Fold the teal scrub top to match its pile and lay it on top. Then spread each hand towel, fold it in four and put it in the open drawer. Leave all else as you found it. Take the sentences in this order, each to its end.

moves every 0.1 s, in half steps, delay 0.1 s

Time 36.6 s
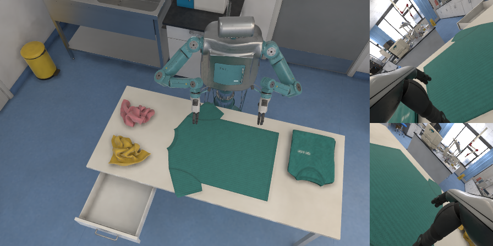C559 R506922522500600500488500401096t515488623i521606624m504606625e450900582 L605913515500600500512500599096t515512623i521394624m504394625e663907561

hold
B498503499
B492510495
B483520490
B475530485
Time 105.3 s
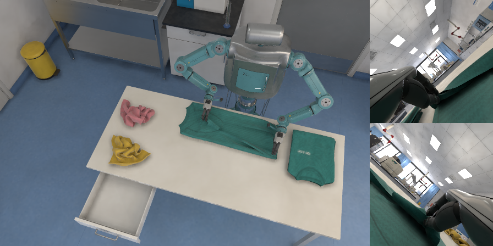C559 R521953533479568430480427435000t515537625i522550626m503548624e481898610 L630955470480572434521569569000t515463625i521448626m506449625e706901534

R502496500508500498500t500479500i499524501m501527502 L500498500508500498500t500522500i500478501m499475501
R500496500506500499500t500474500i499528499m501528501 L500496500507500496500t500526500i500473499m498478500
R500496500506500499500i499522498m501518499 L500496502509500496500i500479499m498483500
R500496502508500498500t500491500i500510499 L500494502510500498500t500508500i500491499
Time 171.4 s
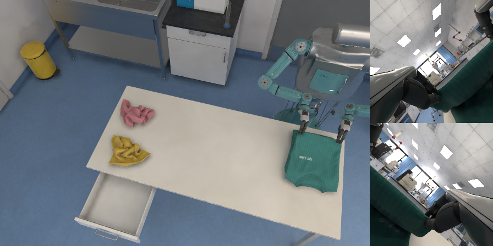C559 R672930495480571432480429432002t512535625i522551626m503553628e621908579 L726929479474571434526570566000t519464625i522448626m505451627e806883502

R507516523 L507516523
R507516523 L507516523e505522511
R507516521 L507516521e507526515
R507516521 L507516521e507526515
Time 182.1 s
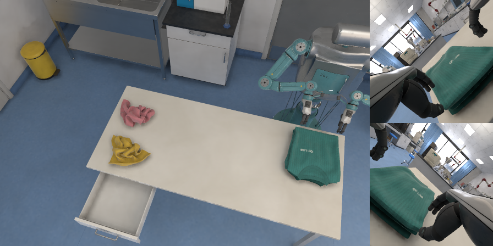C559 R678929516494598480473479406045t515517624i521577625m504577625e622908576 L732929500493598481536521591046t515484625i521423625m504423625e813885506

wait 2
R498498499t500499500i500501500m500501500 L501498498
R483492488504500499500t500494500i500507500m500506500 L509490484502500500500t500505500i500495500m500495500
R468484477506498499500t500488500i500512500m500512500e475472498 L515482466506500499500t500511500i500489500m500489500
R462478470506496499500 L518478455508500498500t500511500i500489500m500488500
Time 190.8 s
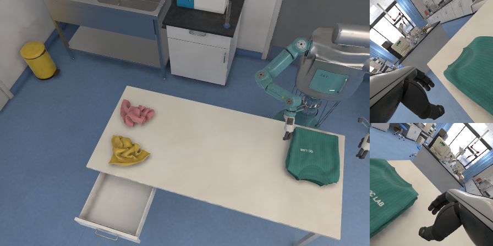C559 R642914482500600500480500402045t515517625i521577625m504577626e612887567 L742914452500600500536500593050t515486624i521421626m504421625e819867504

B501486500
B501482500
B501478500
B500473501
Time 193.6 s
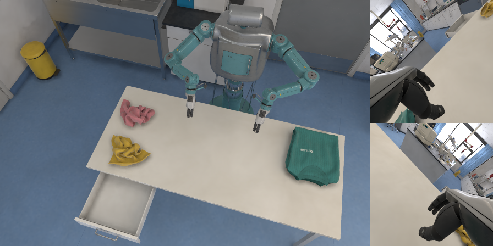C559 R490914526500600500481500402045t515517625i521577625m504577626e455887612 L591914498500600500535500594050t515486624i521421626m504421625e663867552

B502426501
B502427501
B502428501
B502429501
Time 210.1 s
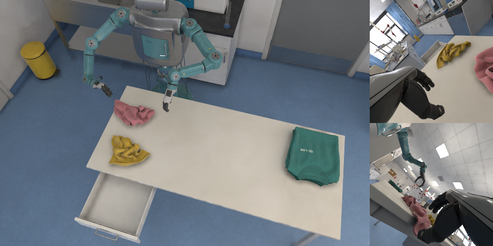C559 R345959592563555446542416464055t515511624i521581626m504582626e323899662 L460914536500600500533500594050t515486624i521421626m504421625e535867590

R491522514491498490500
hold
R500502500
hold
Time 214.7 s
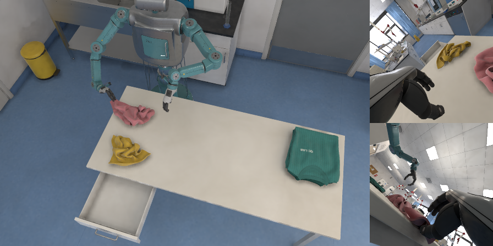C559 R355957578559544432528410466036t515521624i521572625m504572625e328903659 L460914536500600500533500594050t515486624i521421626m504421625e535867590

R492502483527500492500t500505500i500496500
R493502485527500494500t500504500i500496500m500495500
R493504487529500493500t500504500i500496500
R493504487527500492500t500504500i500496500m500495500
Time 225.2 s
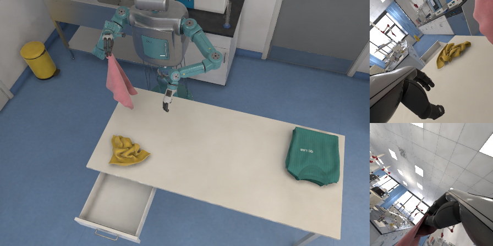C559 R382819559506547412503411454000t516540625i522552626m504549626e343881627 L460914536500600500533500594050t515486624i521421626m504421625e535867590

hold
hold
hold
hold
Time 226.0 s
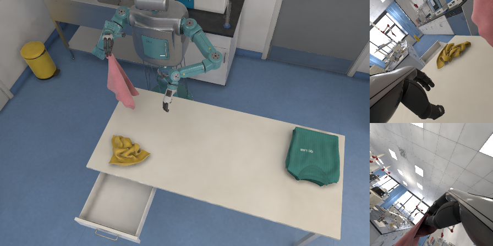C559 R382819559506547412503411454000t516540625i522552626m504549626e343881627 L460914536500600500533500594050t515486624i521421626m504421625e535867590

hold
hold
hold
hold
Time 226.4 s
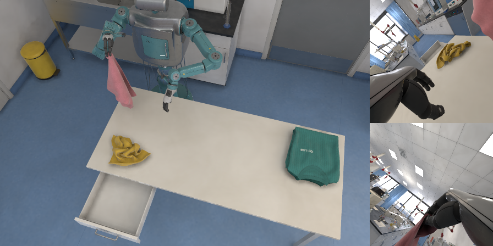C559 R382819559506547412503411454000t516540625i522552626m504549626e343881627 L460914536500600500533500594050t515486624i521421626m504421625e535867590

hold
hold
hold
hold
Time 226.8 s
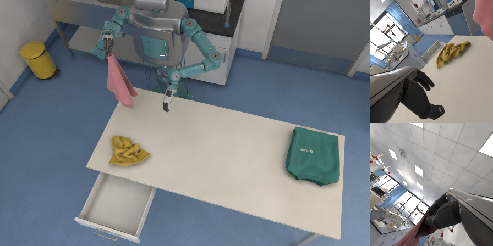C559 R382819559506547412503411454000t516540625i522552626m504549626e343881627 L460914536500600500533500594050t515486624i521421626m504421625e535867590

hold
hold
hold
hold
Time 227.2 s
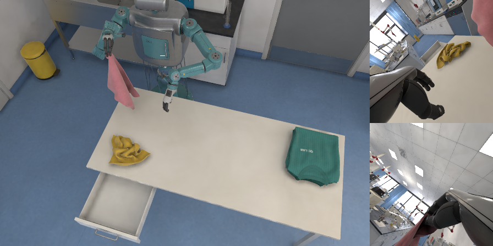C559 R382819559506547412503411454000t516540625i522552626m504549626e343881627 L460914536500600500533500594050t515486624i521421626m504421625e535867590

hold
hold
hold
hold
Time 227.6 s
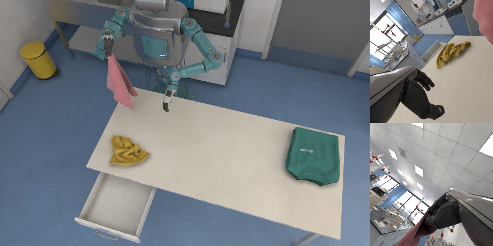C559 R382819559506547412503412454000t516540625i522552626m504549626e343881627 L460914536500600500533500594050t515486624i521421626m504421625e535867590

hold
hold
hold
hold
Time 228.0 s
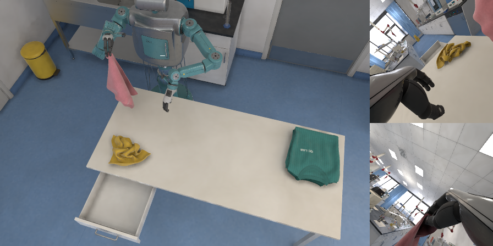C559 R382819559506547412503411454000t516540625i522552626m504549626e343881627 L460914536500600500533500594050t515486624i521421626m504421625e535867590

hold
hold
hold
hold
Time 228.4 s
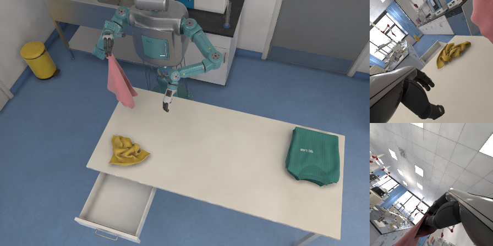C559 R382819559506547412503412454000t516540625i522552626m504549626e343881627 L460914536500600500533500594050t515486624i521421626m504421625e535867590

hold
L499500502500500502500t500499500i500501499
L488504511505500513500t500495500i500505499m500504500
L476510520508498527500
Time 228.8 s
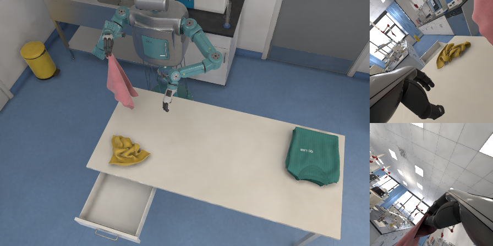C559 R382819559506547412503411454000t516540625i522552626m504549626e343881627 L459914536496600501533500594048t515485624i521422625m504422625e535868590

L469512526510498533500t500497500i500502500m500501500
L469512526510498533500t501488498i500507499m500503499
L469514526510500533500t500498500i500501500m500501500
L469514526512500534500t500491499i500505500m500504500
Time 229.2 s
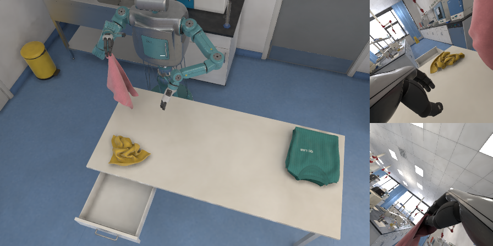C559 R382819559506547412503412454000t516540625i522552626m504549626e343881627 L451917542473596508532501595034t516476623i521428625m504425624e539872593

L469514526512498534500t499505501i500497501m500500501
L469514526510498535500
L469514526510500535500
L469514526510500533500
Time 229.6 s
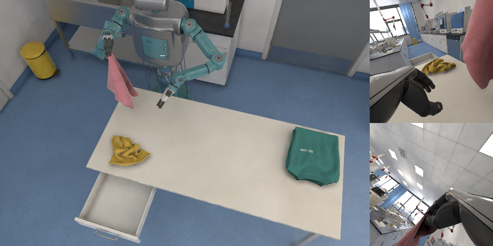C559 R382819559506547412503412454000t516540625i522552626m504549626e343881627 L444919548450586515531501595039t515480624i521426625m504426625e541877596

L469516526510498533500
L467516526510498535500
L467516526512500534500
L467516526512500532500e496528511
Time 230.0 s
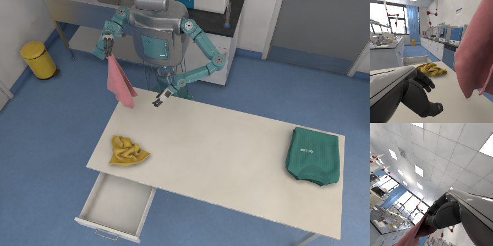C559 R382819559506547412503412454000t516540625i522552626m504549626e343881627 L436922553431570521530501595040t515480624i521426625m504426625e542883599

L467516526510498533500e494532512
L465518527510498533500
L465518527510498535500
L467516526510498535500
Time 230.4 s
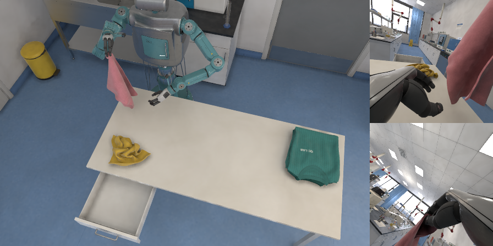C559 R382819559506547412503412454000t516540625i522552626m504549626e343881627 L429925559417550525529501596040t515480624i521426625m504426625e540891602

L467518526512500532500
L465518527512500532500
L465518527510498533500
L469516526509498531500
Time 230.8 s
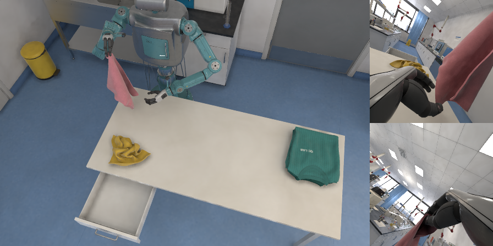C559 R382819559506547412503412453000t516540625i522552626m504549626e343881627 L421927565407526527528500596040t515480624i521426625m504426625e535902606

L481510517507498521500
hold
hold
hold
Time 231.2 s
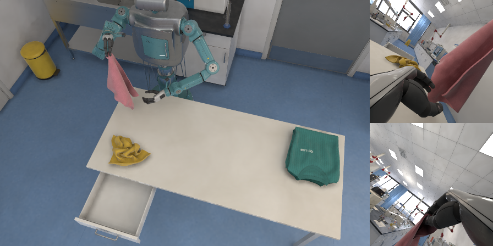C559 R382819559506547412503412454000t516540625i522552626m504549626e343881627 L418928567405517527527500596040t515480624i521426625m504426625e533905608

hold
hold
hold
hold
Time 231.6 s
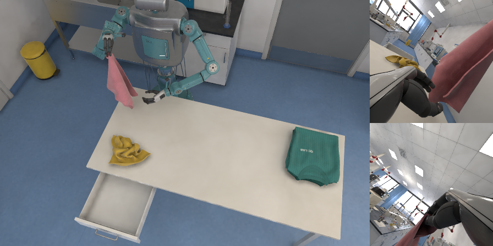C559 R382819559506547412503411454000t516540625i522552626m504549626e343881627 L418928567405517527527500596040t515480624i521426625m504426625e533905608

hold
hold
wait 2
L483498498500504502500
L466496496503508505500
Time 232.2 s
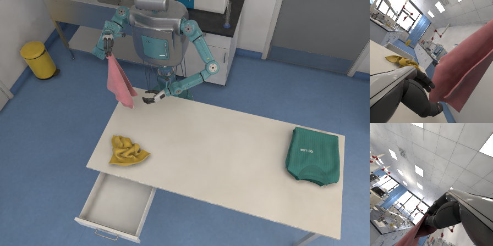C559 R382819559506547412503412454000t516540625i522552626m504549626e343881627 L418928567405517527527500596040t515480624i521426625m504426625e533905608

L458494495504510507500
L461494499504510507500
L465496500504510507500
L467498501504508507500
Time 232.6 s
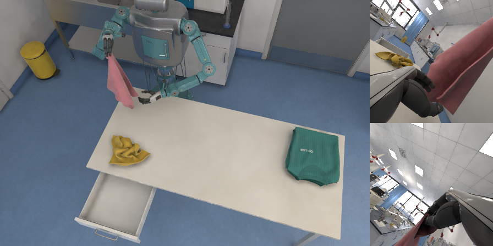C559 R382819559506547412503412454000t516540625i522552626m504549626e343881627 L410927567407511534535499594040t515480624i521426625m504426625e525901599

L468500503501506506500
L469500507501504504500
L471500509501504504500
L474500510503504503500
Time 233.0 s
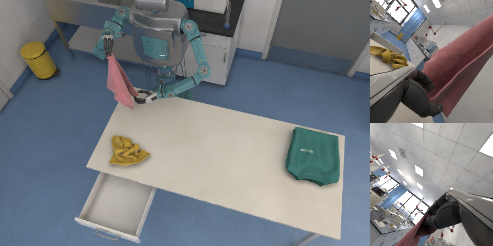C559 R382819559506547412503412454000t516540625i522552626m504549626e343881627 L404926567408507538538500592040t515480624i521426625m504426625e520901597

L474500512501502504500
L476500514501502504500
L487500507
hold
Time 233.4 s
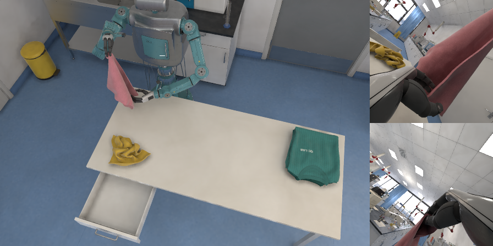C559 R382819559506547412503412454000t516540625i522552626m504549626e343881627 L398926570409504541541500591040t515480624i521426625m504426625e515903596

L500500500
hold
hold
hold
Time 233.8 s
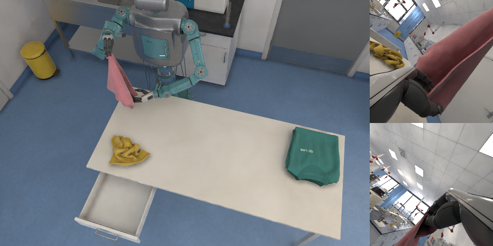C559 R382819559506547412503411454000t516540625i522552626m504549626e343881627 L398926570409504541541500591040t515480624i521426625m504426625e515903596

hold
Lt500499500i500501500m500501500
Lt500494500i500505500m500505500
hold
Lt500495500i500505500m500505500
Lt500496500i500506500m500505500
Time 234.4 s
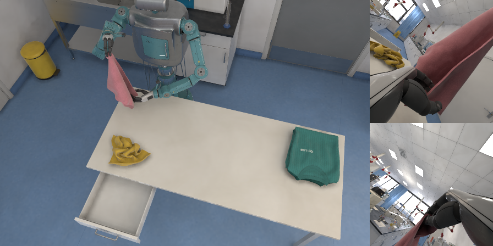C559 R382819559506547412503412454000t516540625i522552626m504549626e343881627 L398926570409504541541500591031t515476624i521430626m504430625e515903596

Lt500496500i500505500m500505500
Lt500496500i500506500m500505500
Lt500495500i500506500m500505500
Lt500496500i500506500m500505500
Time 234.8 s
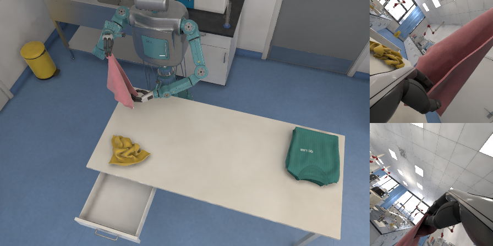C559 R382819559506547412503412454000t516540625i522552626m504549626e343881627 L398926570409504541541500591018t515470625i521438626m504437625e515903596

Lt500496500i500506500m500505500
Lt500495500i500506500m500505500
Lt500495500i500506500m500505500
Lt500495500i500506500m500506500
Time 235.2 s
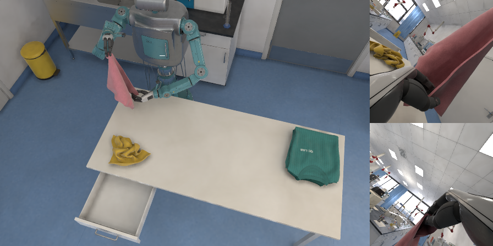C559 R382819559506547412503411454000t516540625i522552626m504549626e343881627 L398926570409504541541500591008t515466625i521444626m504442626e515903596

Lt500495500i500507499m500506500
Lt500495500i500507498m500506500
Lt500493499m500506499
Lt500495499i500504499m500502499
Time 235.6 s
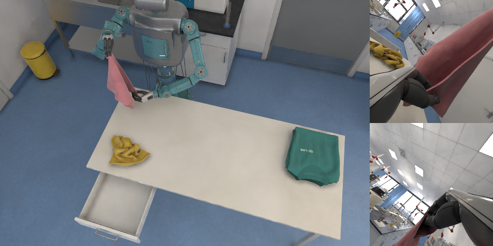C559 R382819559506547412503411454000t516540625i522552626m504549626e343881627 L398926570409504541541500591000t515463625i521449626m504448626e515903596

Lt502481493i499513495m500506496
Lt503469486i498521490m501510494
Lt505462481i496526487m501513493
hold
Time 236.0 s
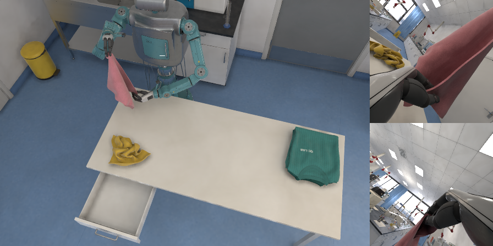C559 R382819559506547412503412454000t516540625i522552626m504549626e343881627 L398926570409504541541500591000t515461625i521450626m504449625e515903596

Li497525487
Lt504463481
hold
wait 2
Lt504463481
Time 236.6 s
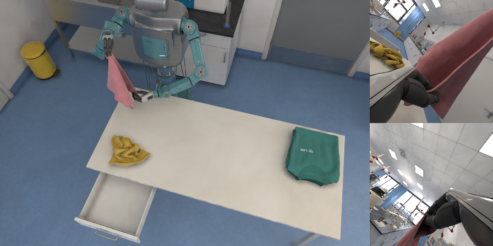C559 R382819559506547412503412454000t516540625i522552626m504549626e343881627 L398926570409504541541500591000t516461625i521450625m506450626e515903596

hold
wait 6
R493494497502500500500 L512488491497498497500
R487488495504502499500 L527474482492496492500
R482486494504502501500 L536466477489496488500
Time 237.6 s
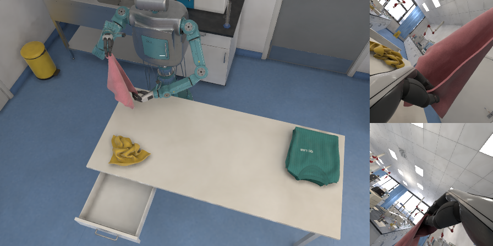C559 R382819559506547412503412453000t516540625i522552626m504549626e343880627 L399925570408505540540500592000t516461625i521450625m506450626e516903596

R482486494504502501500 L537464475487494487500
R478488493506502499500 L541462472487494487500
R477490491506502499500 L542460470486494485500
R477492491506504501500 L546456467484494483500
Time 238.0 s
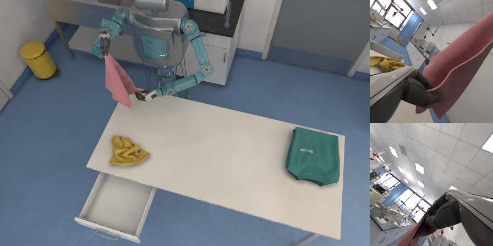C559 R378816558505550414502414450000t516540625i522552626m504549626e342877626 L407919564408517535536505593000t516461625i521450625m506450626e524898596

R477496489506504501500 L546454467481492482500
R477498489506504499500 L547452464481492482500
R477502489506504499500 L549454462481492482500
R477506489508504500500 L548452460481492480500
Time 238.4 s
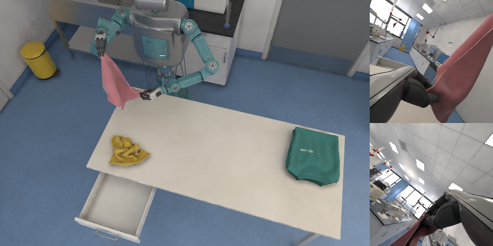C559 R372816555502555416500416445000t516540625i522552626m504549626e340873627 L418908556410535526532513594000t516461625i521450625m506450626e535887596

R478510487508504500500 L548452460481490480500
R478512487508504500500 L548450460479490478500
R480518484508504500500 L548452460479490478500m499513493
R480522484508504500500 L548452460479490478500
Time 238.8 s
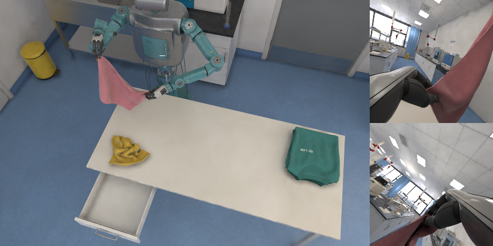C559 R368818553500559419499419441000t516541625i522552626m504549626e339873627 L427900548414549515528521594000t515461625i521450625m506450626e540879596

R482528484508504500500 L548456458479490478500
R484530485508504498500 L546456459479490478500
R484534485508506498500 L542458460478490476500e513454501
R486540485508506500500 L542460460478490476500e508456500
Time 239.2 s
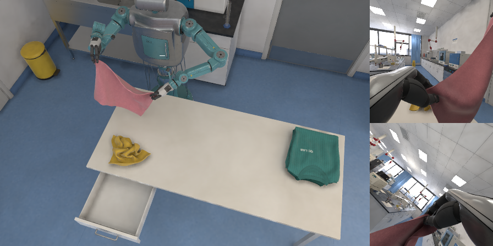C559 R364824549498564423497423436000t516541625i522552626m504549626e339875628 L439890537424565498526533591000t515461625i521451625m504450626e545867597

R486544485508504500500 L540462460478490476500e507470503
R488546484508504500500 L538466460479490478500
R490548484508504500500 L536466461479490478500
R492554483508504500500 L534470461481490478500
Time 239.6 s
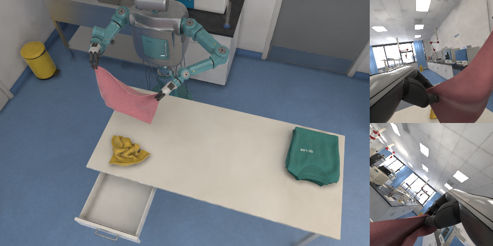C559 R361832547496568427495427432000t517541625i522552626m504549626e338878629 L446884529435574484525541588000t515461625i521451625m504450626e546863597

R492556483508504500500 L533472464481490478500
R494558483508504498500 L529474465481492480500
R496558484508504498500 L527476467479492480500
R498558484508504500500 L525480467481492482500
